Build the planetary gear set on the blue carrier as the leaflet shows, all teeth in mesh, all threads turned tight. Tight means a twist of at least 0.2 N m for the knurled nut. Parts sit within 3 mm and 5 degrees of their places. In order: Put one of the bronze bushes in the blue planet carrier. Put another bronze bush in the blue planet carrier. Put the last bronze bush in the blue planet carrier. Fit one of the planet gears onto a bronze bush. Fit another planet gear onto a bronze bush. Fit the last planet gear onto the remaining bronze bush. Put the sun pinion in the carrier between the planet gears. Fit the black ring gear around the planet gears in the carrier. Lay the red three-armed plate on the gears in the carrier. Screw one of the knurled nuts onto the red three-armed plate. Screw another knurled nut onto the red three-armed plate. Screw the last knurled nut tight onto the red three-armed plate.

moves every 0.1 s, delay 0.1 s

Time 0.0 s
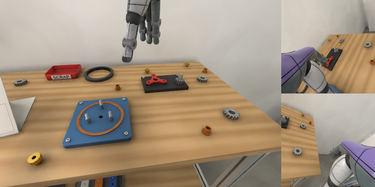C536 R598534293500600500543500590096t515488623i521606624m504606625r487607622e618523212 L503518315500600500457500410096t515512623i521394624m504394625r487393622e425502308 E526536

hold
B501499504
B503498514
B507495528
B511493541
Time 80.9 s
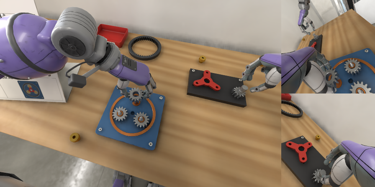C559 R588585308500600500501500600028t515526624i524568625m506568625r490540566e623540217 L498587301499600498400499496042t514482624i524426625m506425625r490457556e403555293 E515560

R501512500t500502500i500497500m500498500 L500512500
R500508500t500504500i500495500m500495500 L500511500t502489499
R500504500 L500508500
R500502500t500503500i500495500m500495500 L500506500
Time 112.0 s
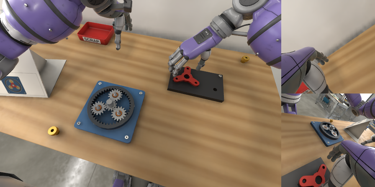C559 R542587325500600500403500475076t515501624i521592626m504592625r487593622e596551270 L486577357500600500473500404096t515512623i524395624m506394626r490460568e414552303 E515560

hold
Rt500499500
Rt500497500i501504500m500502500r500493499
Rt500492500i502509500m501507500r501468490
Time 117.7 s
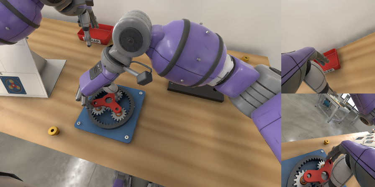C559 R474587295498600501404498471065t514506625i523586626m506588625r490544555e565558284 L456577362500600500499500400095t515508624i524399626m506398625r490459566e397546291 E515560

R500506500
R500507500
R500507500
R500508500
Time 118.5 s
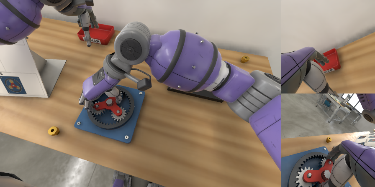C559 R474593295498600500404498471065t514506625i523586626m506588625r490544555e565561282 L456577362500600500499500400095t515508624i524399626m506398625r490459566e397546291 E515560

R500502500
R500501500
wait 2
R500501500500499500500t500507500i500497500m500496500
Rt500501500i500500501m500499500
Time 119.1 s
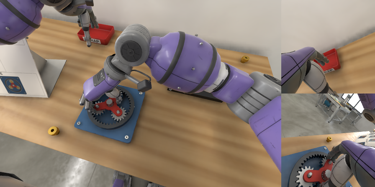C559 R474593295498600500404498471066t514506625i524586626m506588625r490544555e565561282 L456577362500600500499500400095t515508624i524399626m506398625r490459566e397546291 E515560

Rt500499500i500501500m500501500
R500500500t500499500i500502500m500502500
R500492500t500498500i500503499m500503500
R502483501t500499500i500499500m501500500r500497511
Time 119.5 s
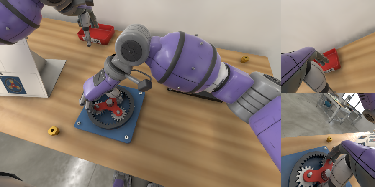C559 R474592295498600500405498470070t515504625i524588626m506590625r490544555e565561282 L456577362500600500499500400095t515508624i524399626m506398625r490459566e397546291 E515560

R513476505500504500500i500493500m500499500
R527476511500508500500i500488500m500499500r500498508
R540483517500511500500i500489500m500501500
R548491520500513500500t500501500i500501500m500499500e541492486
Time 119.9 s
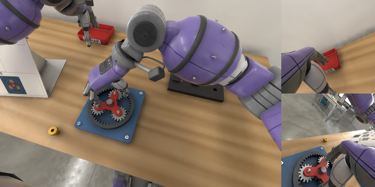C559 R484583299498600501402498480065t515503625i524577626m506589625r490540566e574557282 L456577362500600500499500400095t515508624i524399626m506398625r490459566e397546291 E515560

R553497521499515499500t501507500i500501500m500495500r500500499
R554499522499515499500t500501500i500496500m500498500r500500501
R553500522500516500500t500505500i500495500m500494500r500500501
R553501522500517500500t500509500i500495500m500490500
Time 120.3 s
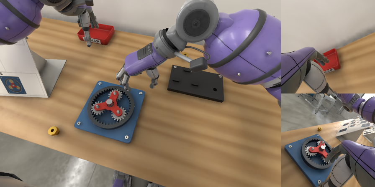C559 R506582308498600501400498502059t515507625i524575626m506586625r490540566e591555272 L456577362500600500499500400095t515508624i524399626m506398625r490459566e397546291 E515560

R553501522500517499500t500511500m500488500
R553500522500517499500t500511500m500495500r500500499
R552500521500517500500t500504500m500495500
R552500521500518500500t500504500
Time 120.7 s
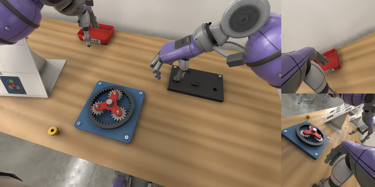C559 R529582317498600501404498527040t515519625i524573626m506575625r490540566e603553262 L456577362500600500499500400095t515508624i524399626m506398625r490459566e397546291 E515560

R553500522499519499500t500502499i500498499e519490481
R553500522499519499500t500508499i500496499m500497499r500500498e517490482
R553500522500518499500t500501500i500500499m500499500r500500501e514492484
R553500522501518499500i500502500m500501500r500500501e511494486
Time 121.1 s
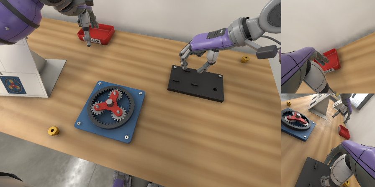C559 R551582326499600500415499552032t515524624i524570625m506571625r490540565e610550254 L456577362500600500499500400095t515508624i524399626m506398625r490459566e397546291 E515560

R552500522500518500500e509494488
R553500522500518500500m500501500
R553500522500517499500
R552500522500517499500
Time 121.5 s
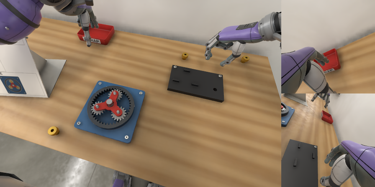C559 R574582335499600500431499572036t515522624i524573625m506573625r490540566e613547250 L456577362500600500499500400095t515508624i524399626m506398625r490459566e397546291 E515560

R552500522500517499500
R552500521500516499500
R553501522500515500500
R551502522500515500500
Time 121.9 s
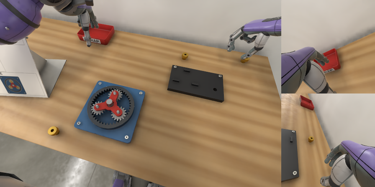C559 R596582344499600500450500586036t515522624i524573625m506573625r490540566e612546253 L456577362500600500499500400095t515508624i524399626m506398625r490459566e397546291 E515560

R548507520500513499500
R541511517501511499500
R527516512501508499500
R514516507501506499500
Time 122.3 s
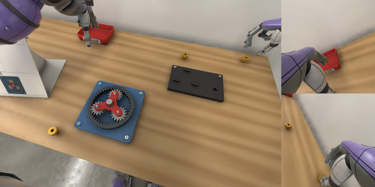C559 R614587351499600500465500594036t515522624i524573625m506573625r490540566e609545258 L456577362500600500499500400095t515508624i524399626m506398625r490459566e397546291 E515560

R505511503
R501504501500501499500
hold
R499500500
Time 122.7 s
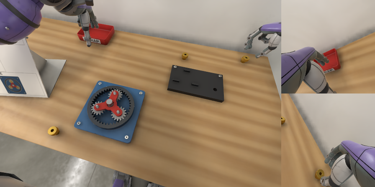C559 R615590352500600500467500595036t515522624i524573625m506573625r490540566e608546259 L456577362500600500499500400095t515508624i524399626m506398625r490459566e397546291 E515560

hold
hold
R500505500
R500511500
R499516500e499504499
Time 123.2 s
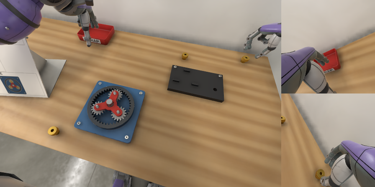C559 R615592352500600500467500594036t515522624i524573625m506573625r490540566e608547259 L456577362500600500499500400095t515508624i524399626m506398625r490459566e397546291 E515560

R499518500e499504499
R500515499
R499512500t500503500i500499500m500498500
R500508500t500505500i500496500m500495500
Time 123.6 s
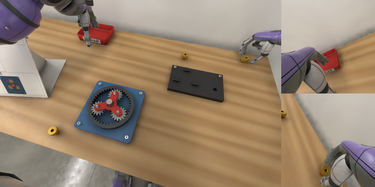C559 R615598352500600500467500595035t515522624i524572625m506572625r490540566e607548259 L456577362500600500499500400095t515508624i524399626m506398625r490459566e397546291 E515560

R500505500t500505500
R500502500t500505500i500496500m500495500
Rt500504500i500496500m500495500
Rt500504500m500495500
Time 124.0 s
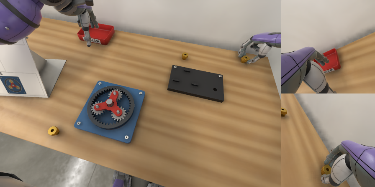C559 R615599352500600500467500594023t515528625i524567625m506566625r490540566e607549259 L456577362500600500499500400095t515508624i524399626m506398625r490459566e397546291 E515560

Rt500499500i500496501m500499500
Rm500501500
Ri500495500
Rt500505499i500498499m500497499
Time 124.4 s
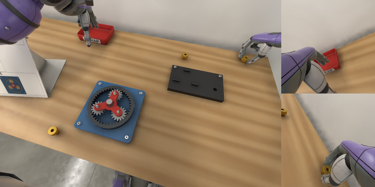C559 R615599352500600500467500594023t515527625i524564626m506566626r490540566e607549259 L456577362500600500499500400095t515508624i524399626m506398625r490459566e397546291 E515560

Rt501510498i499497499m500495499r500500498
R500499500t501508498i499499499m500497499r500500497 L500500499t500497500i500501500m500502500
R500493500i499497499m500497499r500500497 L502500494500504500500t500491500i500506500m500508500
R500484500t500507499r500500497 L504501487500509500500t500488500i500510500m500512500
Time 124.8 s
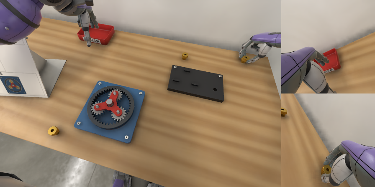C559 R615598352500600500467500595021t515529624i524564626m506565625r490540563e607549259 L456577361500600500497500400088t515504625i524402626m506401625r490459566e397546291 E515560

R498473498500498500500t500508498i499495498m500495498r500500497 L507501478500516500500t500489500i500509499m500512500
R494465495500496500500r500500497 L509501472500521500500t500488500i500509499m500512500
R484463488500495500500t501509498r500500497 L510501469500525499500t500487500i500510500m500512500
R474468480500493500500t501511497r500501497 L511501468500528499500t500488500i500512500m500512500
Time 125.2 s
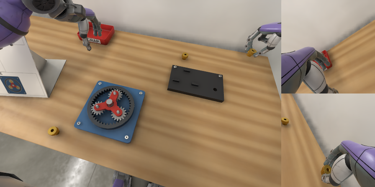C559 R611585350500600500463500593020t515529624i523563625m506564625r490540560e610545256 L459578350500600500469500405057t515488625i524415625m506418626r490459566e390542284 E515560

R466479473500492500500t501512497i500495499m500494498 L511501468500529500500t500491500i500512500m500507500
R462489470500492501500r500501498e514499474 L510501469499530500500t500498500i500505500m500505500
R459496468499491501500r500501498e512499475 L510501471499530500500t500498500i500505500m500503500
R459498468499491501500 L509501472499529499500i500501500r500500499
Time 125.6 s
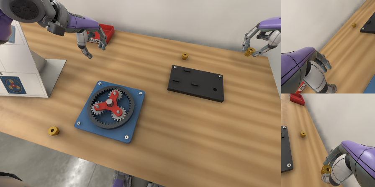C559 R596579338501600501452500588020t515529624i524564625m507564625r490542557e616544245 L464578337499600501432500427040t515481625i524425626m506426626r490459566e385537278 E515560

R462500471499493501500 L509502472499529499500t500494499i500504499m500504499r500500498
R467499475499494501500 L509501472500529500500t500499500i500501500m500501500r500501500
R475500481 L510501472500530500500r500500501
R482500486500497501500 L510501471499530500500t500501500r500500501
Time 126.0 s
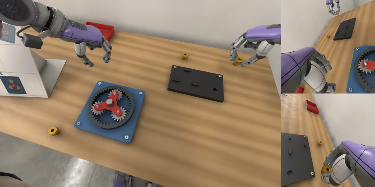C559 R582579327500600500445500583020t515529624i524563625m507564625r490542556e619544239 L468579325500600501407500462036t515478624i524428625m506428625r490460566e384535276 E515560

R491501493 L510501471499529500500
R497500498 L510502471499529500500e503504506
L510502470499529500500e506507509
L511501469500529500500
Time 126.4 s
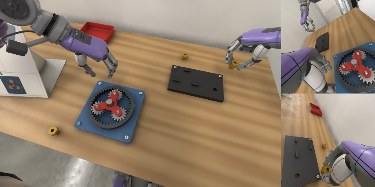C559 R580579325500600500444500583020t515529624i524563625m507564625r490542556e619544238 L472579312500600501400500504036t515478624i524428625m506428625r490460566e385537278 E515560

L511501468500527500500
L510501470499524500500
Rt502511497r500501500 L508501475499519500500
L506501483499513500500
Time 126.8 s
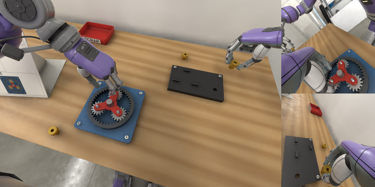C559 R580579325500600500444500583020t515529624i524563625m507564625r490542556e619544238 L476580300500600501408500538036t515478624i524428625m506428625r490460566e389542282 E515560

L503501491
hold
L500500499500500500500
L500500500
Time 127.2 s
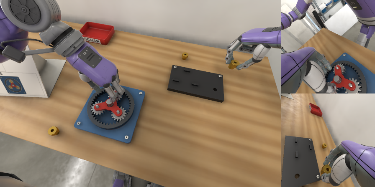C559 R580579325500600500444500583019t515529624i524564625m507564625r490543556e619544238 L477580297500600500410500543036t515478624i524428625m506428625r490460566e390543283 E515560

hold
B497504500
B493509500
B488516500
R498499499500500499500 B483522499
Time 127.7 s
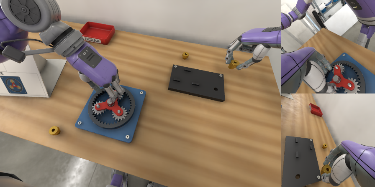C560 R579579325499600500444499583019t515529624i524564625m507564625r490543556e618544238 L477580297500600500410500543036t515478624i524428625m506428625r490460566e389543282 E515560

B479527499
B476531499
B474533499
B473535499
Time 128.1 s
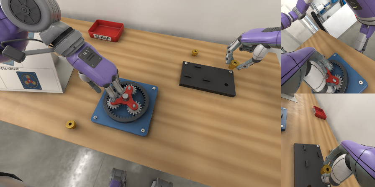C559 R580579325500600500444500583019t515529624i524564625m507564625r490543556e619544238 L477580297500600500410500543036t515478624i524428625m506428625r490460566e390543283 E515560

B473535500
B473535500
B474533499
B477530499
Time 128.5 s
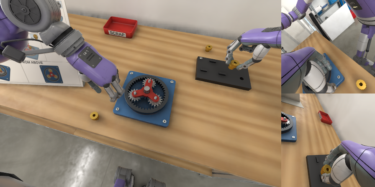C559 R580579325500600500444500583019t515529624i524564625m507564625r490543556e617544237 L477580297500600500410500543036t515478624i524428625m506428625r490460566e388543282 E515560

B481525499
B485519500
B490513500
R502500500 B495507500
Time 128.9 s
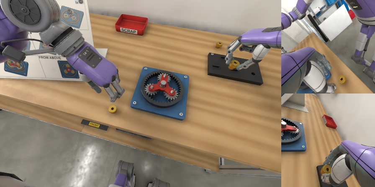C559 R580579325500600500444500583019t515529624i524564625m507564625r490543556e618544238 L477580297500600500410500543036t515478624i524428625m506428625r490460566e389543283 E515560

hold
hold
hold
hold
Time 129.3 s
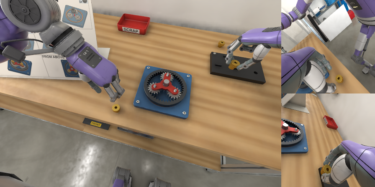C560 R580579325500600500444500583019t515529624i524564625m507564625r490543556e619544238 L477580297500600500410500543036t515478624i524428625m506428625r490460566e389543283 E515560

hold
Rm499493497
hold
hold
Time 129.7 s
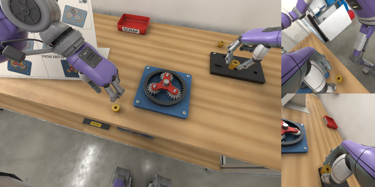C559 R580579325500600500444500583019t515529624i524564625m506564625r490543556e619544238 L477580297500600500410500543036t515478624i524428625m506428625r490460566e390543283 E515560

R500499500
L500499500
R500499500e501503501 Le500503501
R500499500e501506502 Le500507502
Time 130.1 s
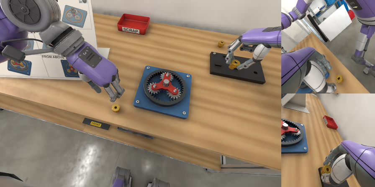C559 R580578325500600500444500583019t516529624i524564625m506564625r490543556e619544238 L477579297500600500410500543036t515478624i524428625m506428625r490460566e390542283 E515560

Re501509503 Le500509503
Re502509503 Le501510504
Re502511504 L500499500e501513505
Re502512504 Le502514505
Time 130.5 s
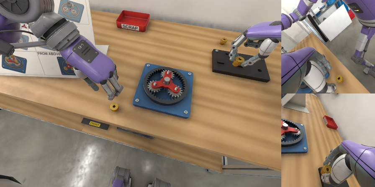C559 R579572323500600500444500583019t516529624i524564625m506564625r490543556e619542238 L476573296500600500410500543036t515478624i524428625m506428625r490460566e390541283 E515560

Re501513505 Le502515506
Re501513505 Le502515506
Re501513506 Le503515507
Re501512506 Le503516507
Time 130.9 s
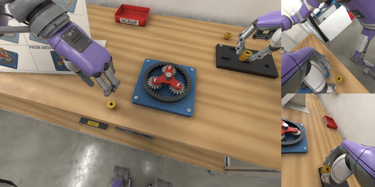C559 R579564322500600500444500583019t516529624i524564625m506564625r490543556e619539238 L476566294500600500410500543036t515478624i524428625m506428625r490460566e390539283 E515560

Re501513506 L500500500e503516507
Re501513506 Le503515508
Re501514507 Le504516509
R500500500t500511497i499496499e501512506 Le505516509
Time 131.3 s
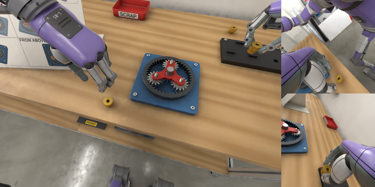C559 R578555320500600500444500583019t516529624i524564625m506564625r490543556e619537239 L475556292500600500410500543036t515478624i524428625m506428625r490460566e391537285 E515560

Re500510505 L500501500e504513507
R500500500e500507504 Le503509506
Re500505504
L500501500
